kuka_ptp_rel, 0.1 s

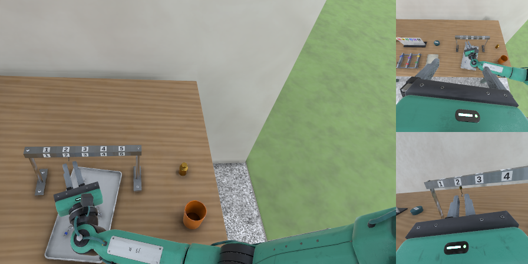R joints 24 -6 -15 49 -108 -53 -66, 760 -226 119, 83 -56 9, -56 -83 0, 14. L joints 46 34 -34 125 -121 80 2, 566 88 458, 49 -60 -63, -83 -54 -14, 110. Torso joints 837. Camera 327 65 902, 21 -61 -77, -85 -50 16

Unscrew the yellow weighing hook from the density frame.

R: PTP_REL {A1 -1.24, A2 6.56, A3 -4.52, A4 3.73, A5 -0.95, A6 7.12, A7 6.94}
L: PTP_REL {A1 -0.06, A2 0.06, A3 0.05, A4 -0.04, A5 0.06, A6 -0.07, A7 -0.08}
